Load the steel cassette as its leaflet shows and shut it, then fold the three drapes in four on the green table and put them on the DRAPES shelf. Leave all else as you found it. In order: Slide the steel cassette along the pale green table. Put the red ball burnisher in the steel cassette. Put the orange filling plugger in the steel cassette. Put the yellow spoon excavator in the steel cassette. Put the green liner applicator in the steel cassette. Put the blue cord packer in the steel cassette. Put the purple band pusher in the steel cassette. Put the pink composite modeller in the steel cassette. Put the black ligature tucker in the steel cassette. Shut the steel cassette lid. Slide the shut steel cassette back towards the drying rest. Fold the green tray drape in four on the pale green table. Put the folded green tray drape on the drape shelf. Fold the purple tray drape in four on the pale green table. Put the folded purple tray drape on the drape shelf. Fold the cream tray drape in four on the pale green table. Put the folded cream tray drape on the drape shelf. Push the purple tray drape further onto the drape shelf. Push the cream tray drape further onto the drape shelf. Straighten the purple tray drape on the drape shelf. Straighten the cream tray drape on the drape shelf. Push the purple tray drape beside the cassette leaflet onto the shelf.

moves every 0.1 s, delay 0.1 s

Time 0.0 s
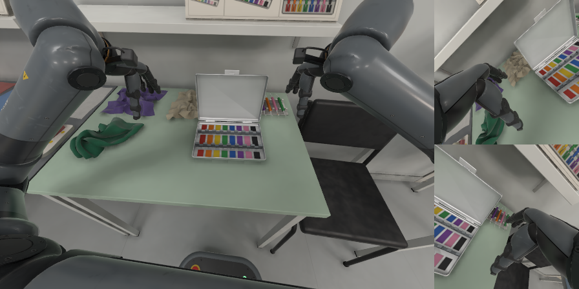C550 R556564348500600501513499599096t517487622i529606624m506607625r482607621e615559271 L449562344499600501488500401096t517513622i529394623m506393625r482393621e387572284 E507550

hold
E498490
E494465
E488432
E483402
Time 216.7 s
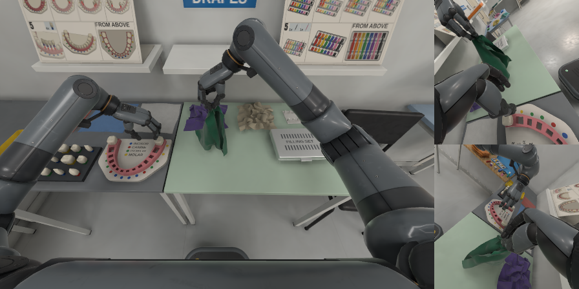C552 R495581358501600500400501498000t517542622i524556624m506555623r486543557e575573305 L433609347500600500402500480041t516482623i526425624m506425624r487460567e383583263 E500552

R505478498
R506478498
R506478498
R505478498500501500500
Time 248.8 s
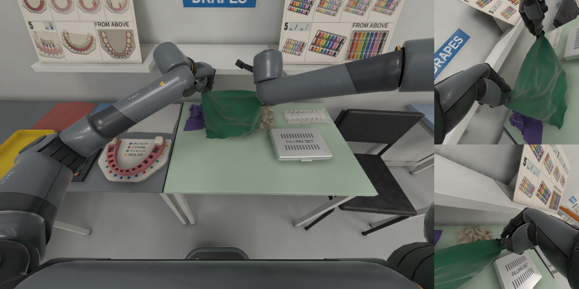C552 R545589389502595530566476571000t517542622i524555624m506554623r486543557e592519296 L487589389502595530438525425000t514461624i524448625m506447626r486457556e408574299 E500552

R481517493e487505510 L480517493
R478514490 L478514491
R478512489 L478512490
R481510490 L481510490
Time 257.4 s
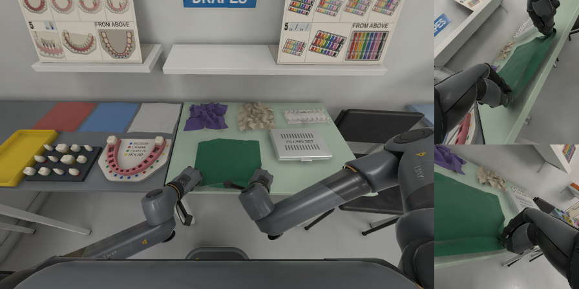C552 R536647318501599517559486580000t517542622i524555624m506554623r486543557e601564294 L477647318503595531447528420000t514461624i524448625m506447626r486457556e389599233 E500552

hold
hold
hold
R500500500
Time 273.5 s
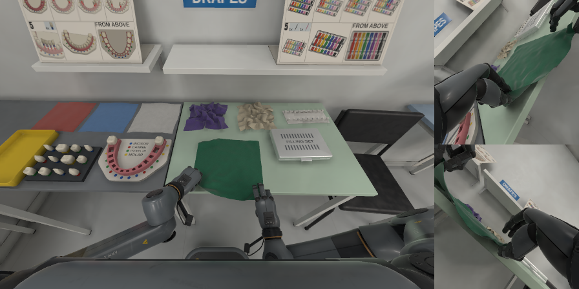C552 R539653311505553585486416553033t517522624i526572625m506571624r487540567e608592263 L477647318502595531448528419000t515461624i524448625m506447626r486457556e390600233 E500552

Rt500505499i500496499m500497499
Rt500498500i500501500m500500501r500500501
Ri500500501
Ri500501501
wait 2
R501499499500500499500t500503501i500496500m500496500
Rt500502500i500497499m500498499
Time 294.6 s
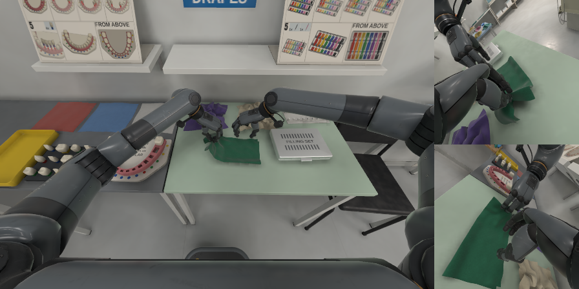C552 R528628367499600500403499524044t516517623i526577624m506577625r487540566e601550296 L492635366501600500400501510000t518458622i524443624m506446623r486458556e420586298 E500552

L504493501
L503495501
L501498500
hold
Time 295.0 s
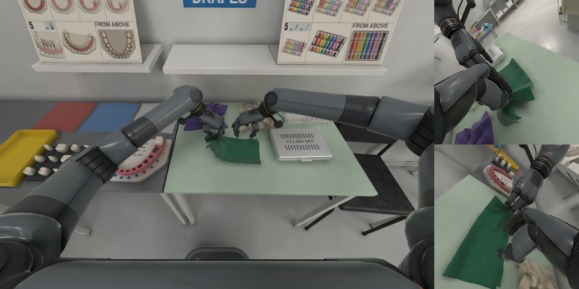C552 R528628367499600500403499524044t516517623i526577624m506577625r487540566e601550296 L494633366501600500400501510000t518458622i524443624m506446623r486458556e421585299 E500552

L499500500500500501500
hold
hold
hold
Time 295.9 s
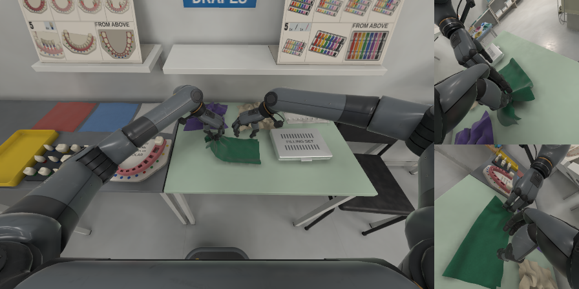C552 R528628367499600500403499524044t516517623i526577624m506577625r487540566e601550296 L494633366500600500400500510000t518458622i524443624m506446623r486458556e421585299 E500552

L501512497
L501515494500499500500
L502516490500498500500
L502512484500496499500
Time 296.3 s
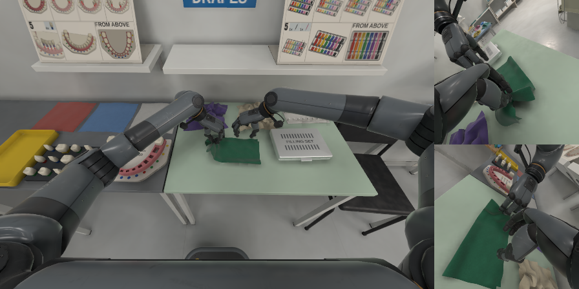C552 R528628367499600500403499524044t516517623i526577624m506577625r487540566e601550296 L494639365500600499400500509000t518458622i524443624m506446623r486458556e421587298 E500552

L501507481500495499500
L500505479500494500500
L500505479500494500500
L500506479500494500500e484506485
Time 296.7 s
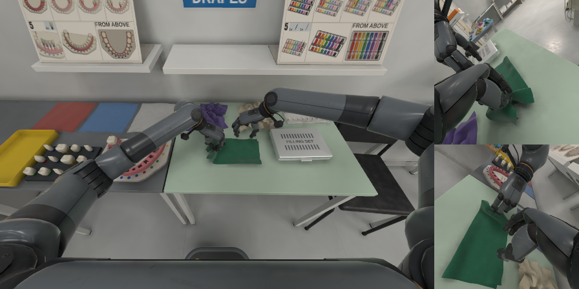C552 R528628367499600500403499524044t516517623i526577624m506577625r487540566e601550296 L495643357500600499400500502000t518458622i524443624m506446623r486458556e416592292 E500552

L499507480500493500500
L498509481500492500500
L497511482500491500500
L496512482500491500500
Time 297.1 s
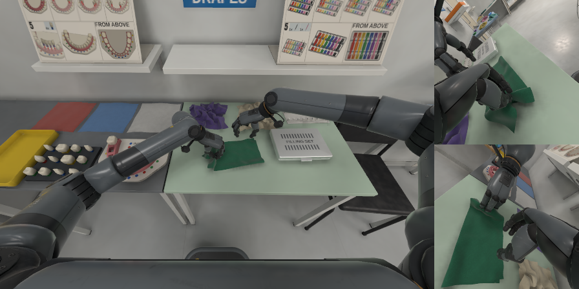C552 R528628367499600500403499524044t516517623i526577624m506577625r487540566e601550296 L494646349500600500400500491000t518458622i524444624m506446623r486458556e410595285 E500552

L496511483499491500500
L497510485500491500500
L498508488500493500500
L498506491500495500500
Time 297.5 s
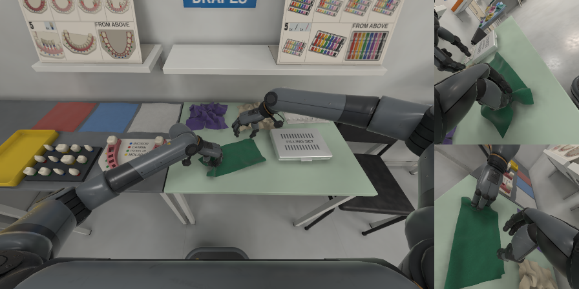C552 R528628367499600500403499524044t516517623i526577624m506577625r487540566e601550296 L493651341500600500403500477000t518458622i524444624m506446623r486458556e405599277 E500552

L499504494500496500500
L499503496
hold
hold
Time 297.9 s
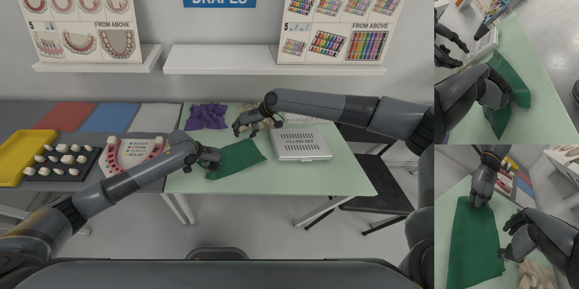C552 R528628367499600500403499524044t516517623i526577624m506577625r487540566e601550296 L492653338500600500404500472000t518458622i524444624m506446623r486458556e404601273 E500552

hold
hold
L501502500
L501506500
L500506500
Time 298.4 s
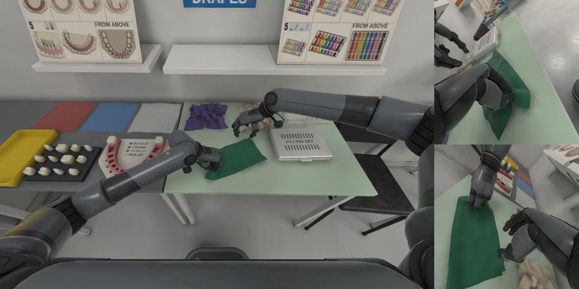C552 R528628367499600500403499524044t516517623i526577624m506577625r487540566e601550296 L492653338500600500404500472000t518458622i524444624m506446623r486458556e404601273 E500552

L499504500
L499501500t500493498i500506498m500503499r500500501
L498499499t500499500i500502499m500499500r500501505
L496499499t499510501i501494500m500491501r500502508
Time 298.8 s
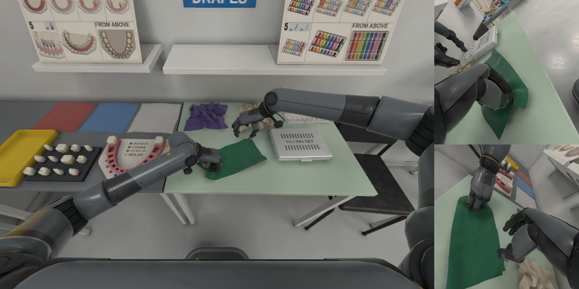C552 R528628367499600500403499524044t516517623i526577624m506577625r487540566e601550296 L492655338500600500404500472000t518459622i524444624m506446623r486458556e405601273 E500552

L495499499t499507501i500497500m500495501r500500507
L496499499t499512502i501492501m500492502r500500506
L496499498t500505501i500497501m500497501r500501503
L496500498t500508500i501493500m500493500r500501502
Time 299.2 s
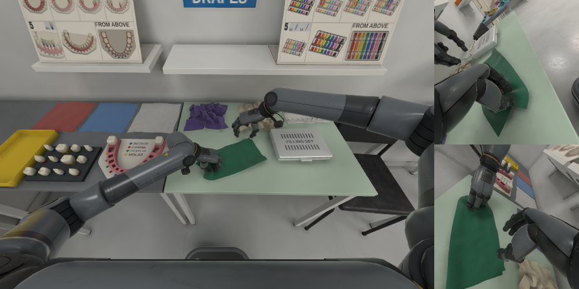C552 R528628367499600500403499524044t516517623i526577624m506577625r487540566e601550296 L491654338500600500404500472011t517466623i525439624m506439624r487459565e403601272 E500552

L496500499t500503500i500496500m500496500
L496500499t500505500i500496500m500495500
L496500499t500508500i501492500m500492500
Lt500509500i501492500m500492500
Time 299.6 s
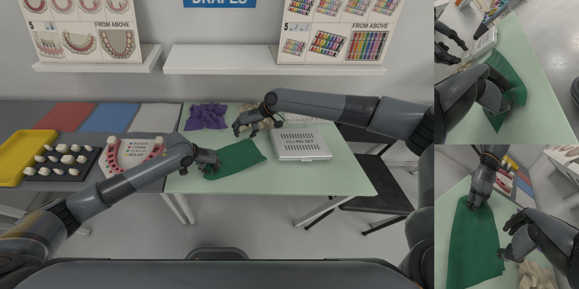C552 R528628367499600500403499524044t516517623i526577624m506577625r487540566e601550296 L489654337500600500404500472023t517473623i525433625m506433625r487460567e402600271 E500552

L499500500m500494500
Lt500503500
hold
hold
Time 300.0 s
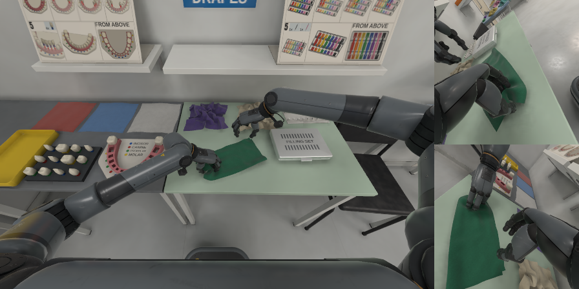C552 R528628367499600500403499524044t516517623i526577624m506577625r487540566e601550296 L488654337500600500404500472040t517481623i526425625m506425625r487460567e401600271 E500552

L500492500
L500481500
L500475500
L500474499
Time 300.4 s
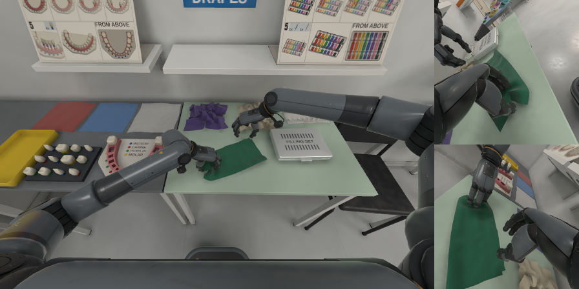C552 R528628367499600500403499524044t516517623i526577624m506577625r487540566e601550296 L488649337500600500404500472040t517481623i526425625m506425625r487460567e401599271 E500552

L500482499
L500492500
hold
hold
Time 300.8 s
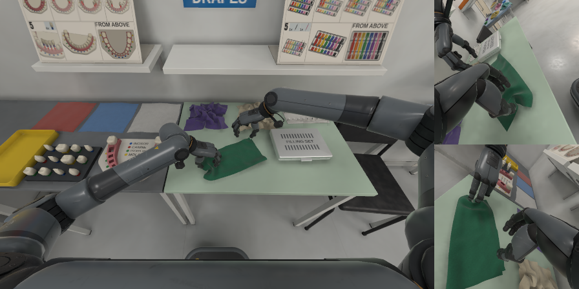C552 R528628367499600500403499524044t516517623i526577624m506577625r487540566e601550296 L488643337500600500404500472040t517481623i526425625m506425625r487460567e399597273 E500552

R500500498500502500500 L500501501
R501500496500505500500 L501500503
R501501493500508500500 L502500504499500499500
R502502491500510499500 L503500506
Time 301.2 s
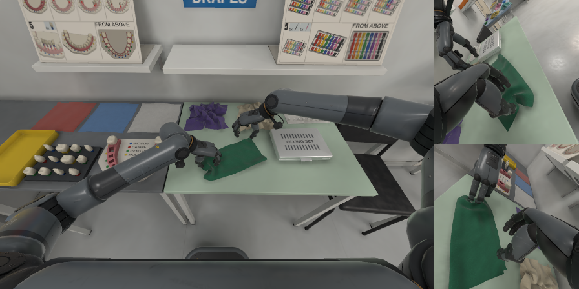C552 R529628366500600500404500529044t516517623i526577624m506577625r487540566e602549295 L488643338500600499404500472040t517481623i526425625m506425625r487460567e400597273 E500552

R502502489500513499500 L504500508499499499500
R503501488500515500500 L504500508498499499500
R503502487500516501500 L504500509
R502502486500516500500 L504499509498500499500t500501500i500499500m500499500
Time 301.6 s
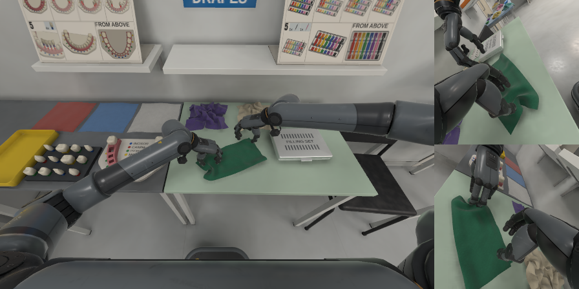C552 R530629361500600500412500548044t516517623i526577624m506577625r487540566e606545291 L490643341502600497404501471040t517481623i526425625m506425625r487460567e402597276 E500552

R501502485500516500500 L505499509498499499500
R502502486500516500500 L504500509499499499500
R502503486500517500500 L504500510499500499500
R502502487500517500500e509511488 L504500510498500499500
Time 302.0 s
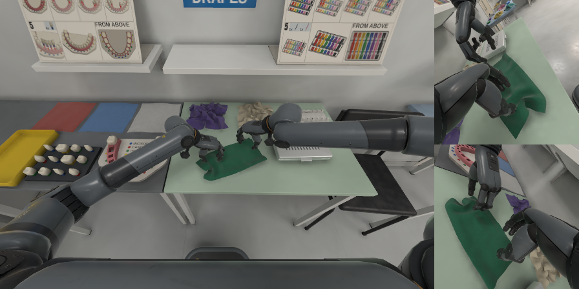C552 R531630355501600500426501568044t516517623i526577624m506577625r487540566e611546286 L492643345503600494405501470041t516482623i526424625m506424625r487460567e405597279 E500552

R502503487500516500500e508510488 L504500509498499499500e504500505
R502502487500516500500e507511489 L504499509499499499500e507499506
R502502487500517500500e506512490 L504500509499499499500
R502502487501517500500e506511490 L504500509498499499500
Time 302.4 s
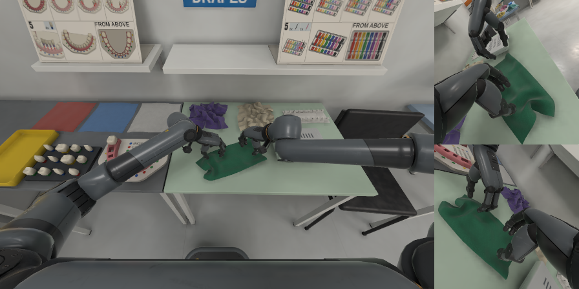C552 R532631349500600500446500584044t516517623i526577624m506577625r487540566e614551281 L494643349505600492405502469041t516482623i526424625m506424625r487460567e408597282 E500552

R502503487500516500500e503509494 L504500509
R502502487500516500500 L505499509499500499500
R502502487500516500500 L504500509498500499500
R502502487500516500500 L504500510498499499500t500501500i500499500m500499500
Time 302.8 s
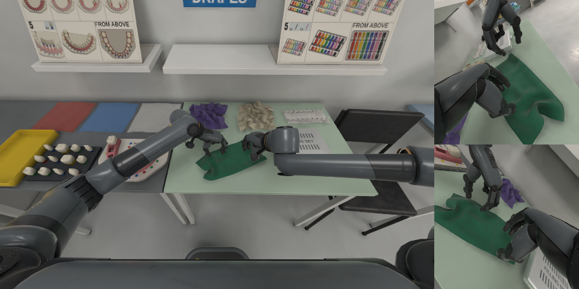C552 R533632344500600500468500595044t516517623i526577624m506577625r487540566e616555277 L496643353506599489405503469041t516482623i526424625m506424625r487460567e411596285 E500552

R502502487500516499500 L504500509
R502502487500516499500 L504500509499499499500
R500503490500516500500 L504500509498500498500
R498504493501516501500 L504500509
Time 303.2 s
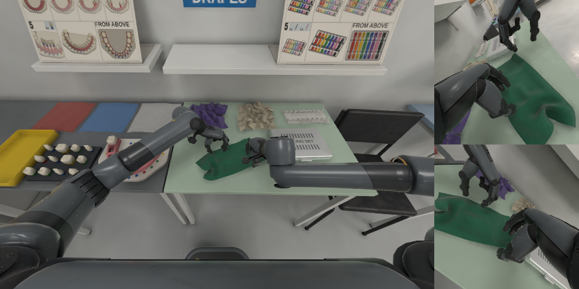C552 R534633338500600500493500600044t516517623i526577624m506577625r487540566e616559276 L498643357508599487405503468043t516483623i526423625m506423625r487460567e415595288 E500552

R496505496502516502500 L504500510499499499500
R494505498502516503500 L505500509498499499500
R493506499502516502500e490516509 L504500509
R493506500503516502500e488515510 L504499509499499499500
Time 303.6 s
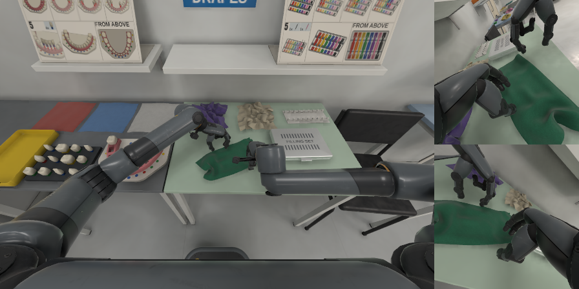C552 R532635337496600503517497598044t516517623i526577624m506577625r487540566e613566278 L500643361510598484406504467043t516483623i526423625m506423625r487460567e419595291 E500552

R493505500503516502500 L504500509498499499500
R493505499503515503500 L504500509
R493506499503515503500 L505501509499500499500
R493506500503516502500 L505502508498499499500t500501500i500499500m500499500
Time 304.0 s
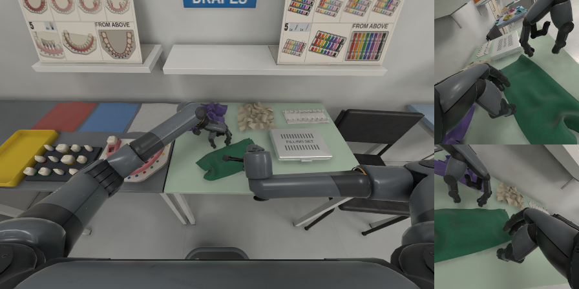C552 R529638337493599509540494591044t516517623i526577624m506577625r487540566e608573282 L502643365511598482406505466043t516483623i526423625m506423625r487460567e423593294 E500552

R493505500502516502500 L506503506
R493505499502516503500 L506505504499499499500
R493505499503516503500e484515506 L505507501
R493505499503515502500 L505507498
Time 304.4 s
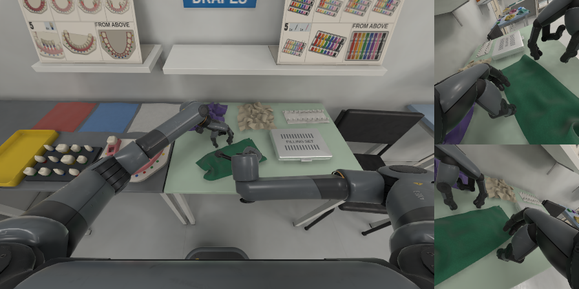C552 R526640337492599514562494578044t516517623i526577624m506577625r487540566e601582284 L504645367513597479407505465045t516484623i526423625m506422625r487460567e427592296 E500552

R493505500503515502500 L505508496
R493506500503516503500 L504508496
R492508500503516503500 L504508495
R492510501502514502500 L504508495
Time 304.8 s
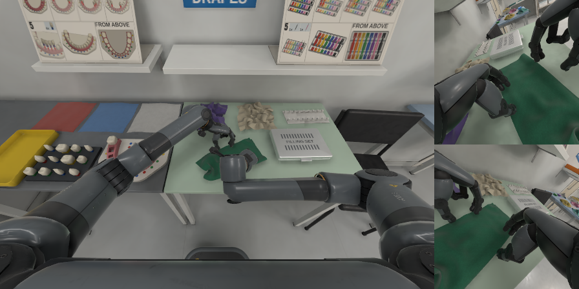C552 R523642337492598521579494561044t516517623i526577624m506577625r487540566e594589285 L506649366513597480407505465045t516484623i526422625m506422625r487460567e429594296 E500552

R493514504501510502500 L504506495
R494517507501505501500e489506503 L503505497
R496516506 L502504498
R498510505 L502503498
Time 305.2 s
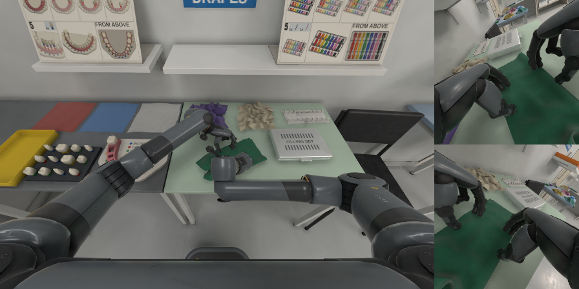C552 R520649339493597523586494550044t516517623i526577624m506577625r487540566e587594286 L508651364513597480407505465045t516484623i526422625m506422625r487460567e429595295 E500552

R499505502
hold
hold
R500500500
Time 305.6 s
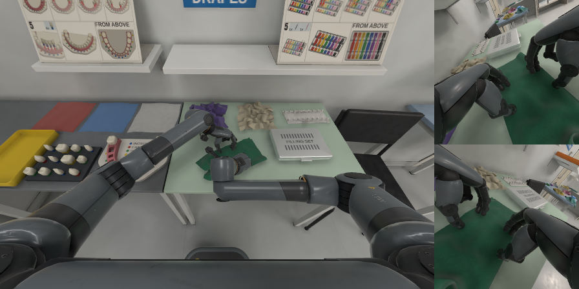C552 R519651340493597523586494551044t516517623i526577624m506577625r487540566e585595286 L508652364513597480407505465045t516484623i526422625m506422625r487460567e430595295 E500552

R500501500 L499501500
R500505500 L497505499
R500509500 L495509497
R500508500 L497508497
R499504501 L499505499
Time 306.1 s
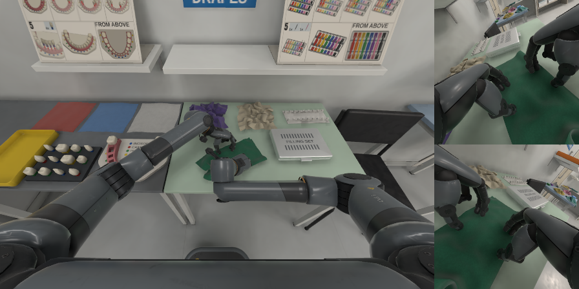C552 R519653340493597523586494551044t516517623i526577624m506577625r487540566e585596286 L507654363513597480407505465045t516484623i526422625m506422625r487460567e429596294 E500552

R500503501 L501503500
L501504499
Lt501500500
Rt501499501
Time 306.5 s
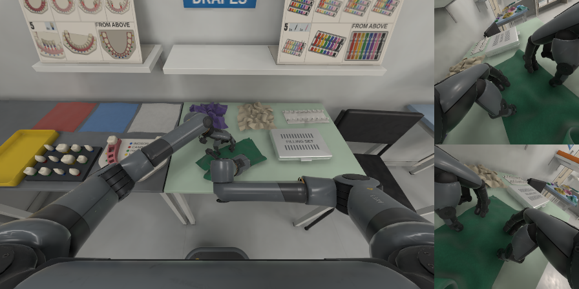C552 R519654341492597524586494551043t516517623i526577624m506577624r487540566e585596286 L507655363513597480407505465045t516484623i526422625m506423625r487460567e429596294 E500552

L500503500
hold
Rt501498500
Rt501498500 Lt501500501
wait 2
R500503500500500500500 L500504499499500500500
R500503500499500501500 L500504499499500501500
R500503501499500502500t500502500i500499500m500499500 L500504499499500501500t500497500i500502500m500501500
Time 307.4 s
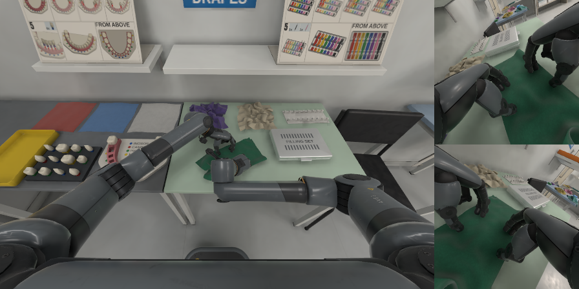C552 R519654341492597523586495551044t517517624i526577624m506577624r487540566e585596286 L507655363512597479406505465045t517484624i526422625m506422625r487460567e430596294 E500552

Rt500509499i500496500m500496499r500500499 Lt500490498i500505499m500504499r500500498
R500504500t501515498i499493500m500493499r500500497 Lt501484497i499508499m500507499r500500497
Rt501516497i499493499m500492499 Lt501484497i499508499m500508499
Rt500509498i500495499r500500497 L500503500t500492499i500505500r500500497
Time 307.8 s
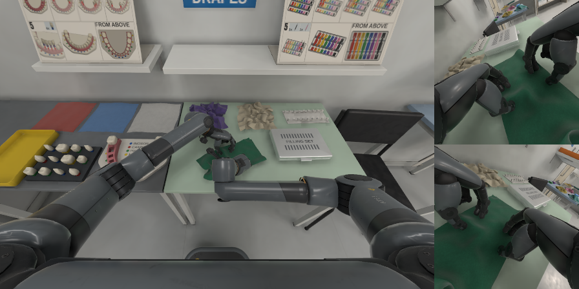C552 R519654341491597523586496551029t518527622i526572624m506573623r487540564e585596286 L507655363512597479406504465028t518473622i526429624m506427623r487459564e430596294 E500552

Rt500502500i500497500r500500497 Lt500499500r500500497
Rt499486502i501506501m500506502r500500503 L499504499499500501500t499503501m500502501
R500500500500500500500m500508503 L500500500500500500500r500500497
Rm500509503 Lr500499498
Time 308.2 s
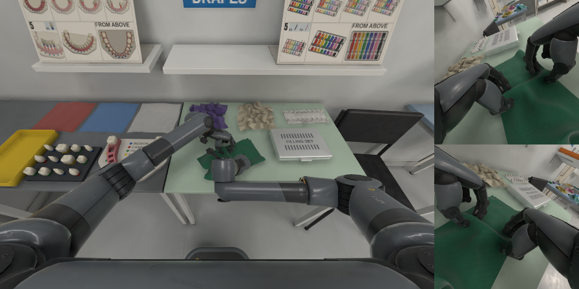C552 R519654341491597523586496551028t517526623i526571624m506570623r487540564e585596286 L507655363512597479406504465021t517469622i525432624m506431623r487459561e430596294 E500552

Rm500508502r500500502 Li500501500m500502500
Rm500506502
hold
hold
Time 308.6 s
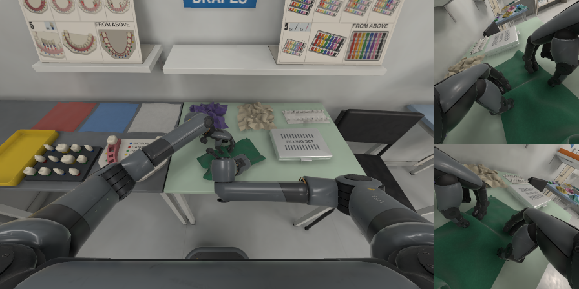C552 R519654341491597523586496551041t517519623i526575625m506576625r487540567e585596286 L507655363512597479406504465021t517470622i525433624m506432624r487459559e430596294 E500552

L500501501r500500501
hold
R501503501 L500502500t500502501m500500501r500500502
Rt500502500i500498500m500499500 L500503500t500503501i500499500m500499501r500501504
Rt500503500i500499500 L500503500500500499500t500504501i500498501r500501505
R500504500t501509499i500496499m500495498r500500498 L500504500m500498501r500501505
Rt501514498i500494499m500493498r500500497 Lt500503500
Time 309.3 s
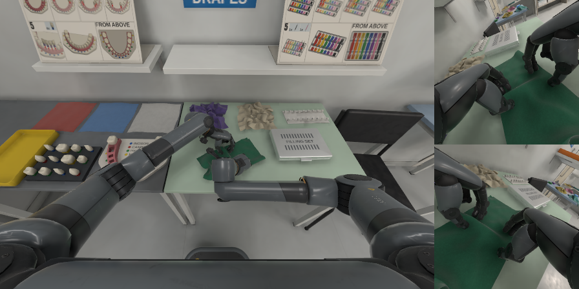C552 R519654341491597523586496551039t517520623i526574625m506576625r487540567e585596286 L507655363513597480406505465023t517472623i525432624m506433624r487459564e430596294 E500552

Rt501514497i499493499m500492498 Lt499504501
R500502500500500500500t500511498i500494500m500494500r500500497 Lm500497502
R500503501t500504500r500500497 Lt499504501m500496502
Rt500498501r500500497 Lt499505501
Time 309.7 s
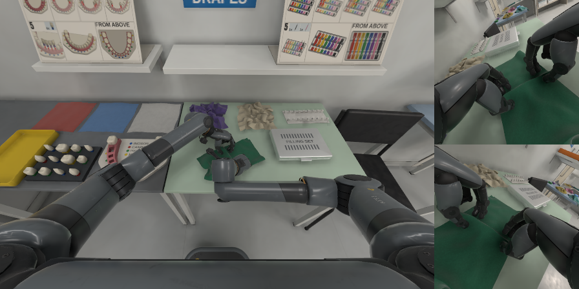C552 R519654341491597524586495551017t518534621i525567624m506568622r487540564e585596286 L507655363513597480407506465025t517473623i526431625m506433624r487460567e430596294 E500552

Rr500500497
Rt499496501r500500497 Lm500496502
R499503500t499497501i500501500m500500501r500501498
R499504500t499496501m500501502r500500501 Lt499505501m500496502
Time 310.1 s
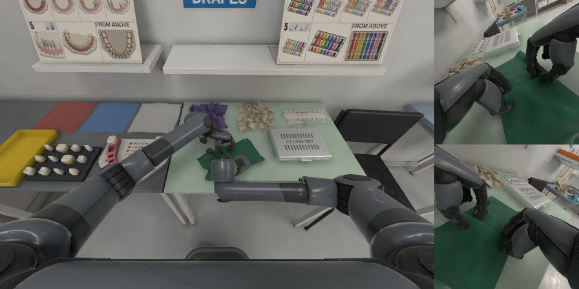C552 R519654341492597524586495551017t518533622i525565624m506566622r487540560e585596286 L507655364513597480407505465026t517474624i526431625m506432624r487460567e430596294 E500552

Rt500496502i500501501m500502503r500500508 Lt499500500i500503499m500500501
Rt500498501i500502501m500503502 Lt500495499i500504499m500502500
R500504500t500505499i500498500m500500501r500500503 Lt501488497i499507498m500505498r500500497
Rt501512497i499493499m500496500r500500497 Lt502483495i499508498m500507497
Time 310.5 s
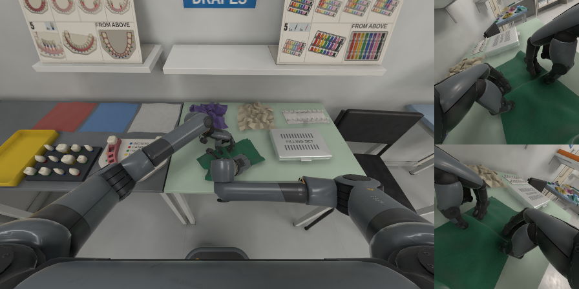C552 R519654341491597524586495551020t517530623i525567625m506567623r487540566e585596286 L507655364513597480407506465023t517473623i525434624m506433624r487460566e430596294 E500552

Rt501512496i499493498m500495499r500500497 L499504500t501487496m500506498r500500497
R499503500t501510497i500495498r500500497 Lr500500497
Ri500496499m500497500r500500497 Lt500497500i500502500m500503501r500500497
R500503500 L499503500t500498500i500502500m500502500r500500497
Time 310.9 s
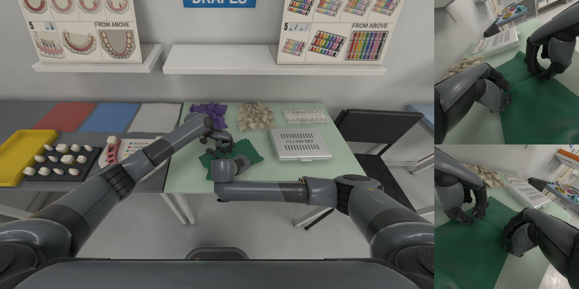C552 R519654341491597524586495551004t518541620i525561623m506563622r487540562e585596286 L507655363513597480407506465003t518459619i525441623m506439622r487460562e430597294 E500552

R500503500t500504499m500497500r500500497 Lt500497500i500502500m500503500r500500497
Rt500505499m500497500r500501497 L499504500t500496499i500503500m500503500
Ri500497499m500497500 Lr500499497
R499504500t500506498i500496499m500497500r500501498 L499504500i500503499m500503500
Rr500501499 Lt500496499i500504499
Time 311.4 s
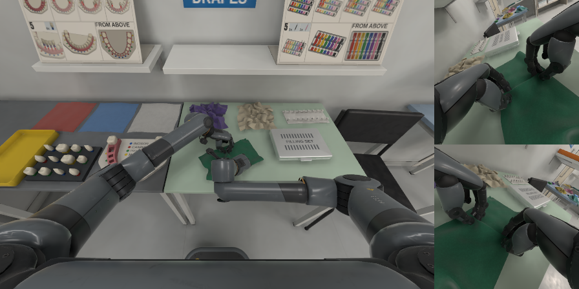C552 R519654341491597524586495551003t518541621i525560623m506562622r487541558e585596286 L507655363513597480407506465000t518458620i525442623m506442622r487460559e430597294 E500552

Rm500497500r500501499 L499505500t500495499m500503500r500499499
R500504500t500506498r500501499 Lr500498499
Lt500494498i500504499m500503500
Li500505499
Rt500507498i500495499m500497500 L499505500m500504500
hold
Rm500496500 Lt500493498i500505498
Rt500508497
Ri500495498
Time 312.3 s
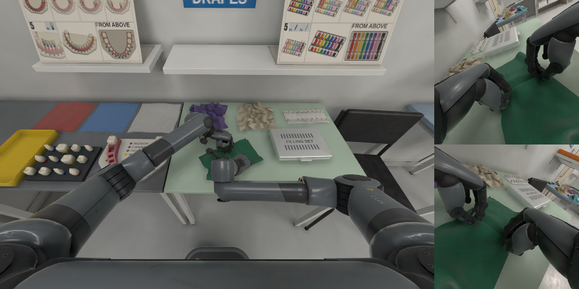C552 R519654342491597524586495551002t518541621i525560624m506561622r486543556e585596286 L508655364514597480407506465000t518458621i524443624m506444622r486457556e430597294 E500552

Rm500496499 Lt501492497i500505498m500504499
Ri500494498
hold
R500503500 L499505499
R499501500 L499502499
R500497501 L499498499
R500490501 L499492500
R500484500 L500485500i500506498
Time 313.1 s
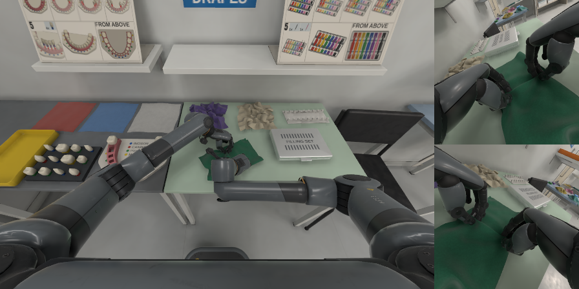C552 R519654341491597523586496551000t518542621i525558623m506559622r486543556e585596285 L507655363513597480406505465000t518458621i524443624m506444623r486457556e429597293 E500552

R500480499 L500479500
R500477500 L500476500
R500476501e503492506 L500475500
R500475501 L500476500
